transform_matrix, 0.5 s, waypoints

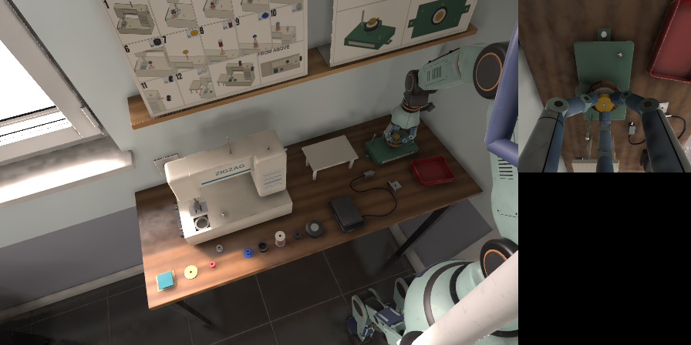R 510 -133 840, 0 0 -100, -87 49 0, 19, tips 0 -19 146, 16 9 145, -14 9 146. Base. Camera -41 505 1740, 53 -11 -84, -30 -95 -6
matrix: -0.495 -0.869 -0.001 0.510 -0.869 0.495 0.001 -0.133 0.000 0.002 -1.000 0.840; gripper: 0.019; thumb: 0.000 -0.019 0.146; index: 0.016 0.009 0.145; middle: -0.014 0.009 0.146
base: 0.000 0.000 0.000

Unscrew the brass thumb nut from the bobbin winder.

matrix: -0.459 -0.889 -0.001 0.510 -0.889 0.459 0.002 -0.135 -0.001 0.002 -1.000 0.840; gripper: 0.005; thumb: 0.001 -0.003 0.138; index: -0.002 -0.006 0.133; middle: -0.001 0.000 0.138
